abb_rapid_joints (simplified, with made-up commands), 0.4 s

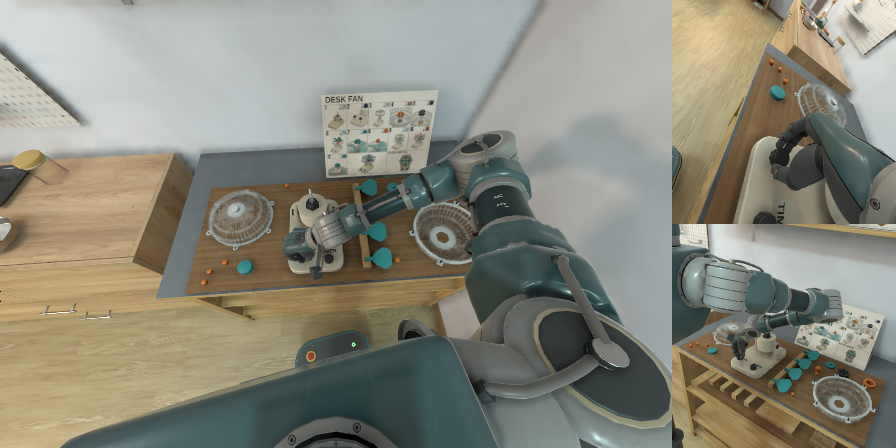R joints 73 35 -119 112 30 -31 45, 390 29 71, 1 -1 -100, 43 91 -1, 23, tips 15 27 124, 23 64 125, 6 65 125, -11 43 56, -22 42 51. Torso joints 841. Base. Head -14 60. Camera 118 -19 725, 48 -11 -87, -23 -97 0
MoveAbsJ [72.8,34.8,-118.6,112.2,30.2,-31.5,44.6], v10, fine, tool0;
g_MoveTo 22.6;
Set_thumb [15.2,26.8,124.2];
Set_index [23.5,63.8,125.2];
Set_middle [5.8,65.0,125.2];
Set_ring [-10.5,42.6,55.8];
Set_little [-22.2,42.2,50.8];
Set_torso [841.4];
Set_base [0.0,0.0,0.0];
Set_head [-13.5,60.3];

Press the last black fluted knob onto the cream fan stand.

MoveAbsJ [71.1,34.5,-118.4,110.5,29.1,-30.7,44.4], v30, fine, tool0;
g_MoveTo 7.5;
Set_thumb [16.9,46.2,118.9];
Set_index [21.9,54.1,122.3];
Set_middle [6.3,55.5,121.9];
Set_ring [-10.8,42.8,55.7];
Set_little [-21.4,41.4,51.5];
Set_base [0.0,-0.1,0.0];
